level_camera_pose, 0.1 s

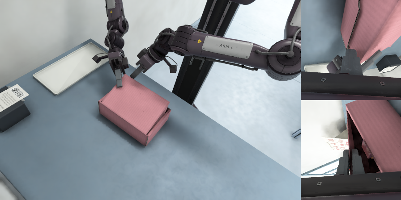R -37 620 529, 20 24 -95, 19 94 27, 6. L 15 607 579, -54 84 -8, -40 -33 -85, 0. Base. Camera 732, 11 79 60, 99 -13 0
R491655382520524405519594527006 L504652395446584492460467415000 B500500500

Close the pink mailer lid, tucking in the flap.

R491656383519522404518595526000 L503647393447584492459466415000
